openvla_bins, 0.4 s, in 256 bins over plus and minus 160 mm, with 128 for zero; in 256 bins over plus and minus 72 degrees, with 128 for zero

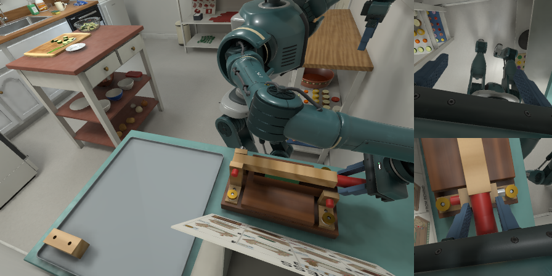R 349 112 529, -31 41 86, 29 -82 50, 41. L 557 -342 729, 10 70 70, -61 60 -51, 110. Base. Camera 613, -10 -70 -70

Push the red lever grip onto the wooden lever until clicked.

129 122 119 128 128 128 97 128 128 128 128 128 128 255 128 128 128
